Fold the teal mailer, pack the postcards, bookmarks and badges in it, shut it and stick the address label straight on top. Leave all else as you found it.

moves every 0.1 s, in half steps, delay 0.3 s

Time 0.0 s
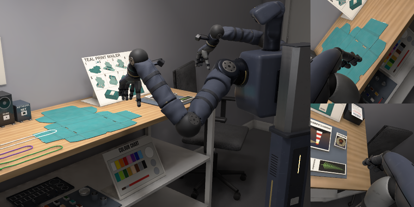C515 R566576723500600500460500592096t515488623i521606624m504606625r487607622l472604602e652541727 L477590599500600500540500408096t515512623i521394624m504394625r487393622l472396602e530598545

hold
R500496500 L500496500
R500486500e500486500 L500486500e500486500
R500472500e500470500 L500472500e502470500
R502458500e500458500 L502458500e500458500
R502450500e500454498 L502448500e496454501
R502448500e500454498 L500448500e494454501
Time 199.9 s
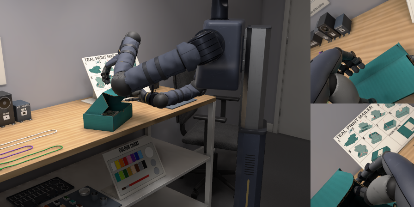C515 R459601674401510505504485599000t515539624i522554625m504552625r488550621l472550609e558602704 L454580649505600499595495470062t515491625i521414625m504415625r487415622l472412609e470565569

R498504498t500498500i500502500m500502500r500503500l500503500 L502538498506502513500
Rt500497500i500503500m500503500r500504500l500504500 L504530497507500521500
R502500498t500496500i500504500m500504500r500505500l500505500 L504524497507500525500
R518498500t500489500i500512500m500513500r500509500l500513500 L502514498506500517500
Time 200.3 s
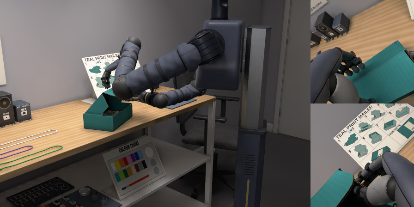C515 R459601674401510505504485599001t515538624i522555625m504553625r488550621l472550609e558602704 L454586648502600499595497469062t515491625i521414625m504415625r487415622l472412609e471569566

R538496499t500490500m500513500r500514501l500515500 L502510500503500510500t499501500
R557494503t500492500r500511501e535496520 L500518500504498514500
R568494509r500507501l500507500e555500519 L500532500507500521500
R565494536i499500500e572494529 L494540501504500516500
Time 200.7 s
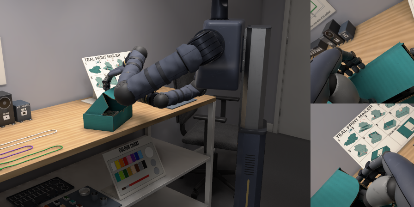C515 R460602674401511505503485599012t515533624i522561626m504559625r488557621l472558609e559602705 L453591648488599504594513468062t516491624i521414625m504414625r487415622l472412609e473573562

R555496565502498498500e572474555 L486540504
R539488598508492487500e563434595 L481534507497500494500t500499500
R526482618517484476500e560396621 L481532507496500488500i500501500
R520476624522480469500e559366625 L483526506497500490500r500502500l500502500
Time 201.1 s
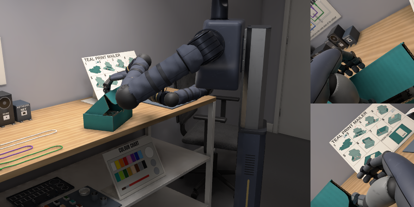C515 R473600677401511505503485599028t515525624i521569625m504569625r488568622l472570609e571602709 L453596648477597508592524469064t515493624i521414625m504414625r487415622l472412609e475576559

R520476624524478467500e557346612 L490524503t501492500i500504500m500502500r500505500l500505500
R522478624524478467500e556328591 L496520499t501490500
R524482624524480467500 L502522498502500502500r500501500
R528486623524480467500 L505524495503500506500m500503500r500501500
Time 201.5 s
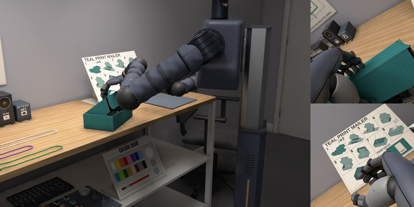C515 R480598699403526497490475596028t515525624i521568625m504569625r488568622l472571609e584582732 L449602650482598506593519469067t514496624i521414625m504414625r487415622l473413609e475577559

R528490623524480467500 L509526495501500508500m500502500
R528492623524480467500 L507522495500500500500
R528490623524480467500 L508516497496500486500
R530492623524480467500e526412486 L506512497493498477500t500496500e493492509
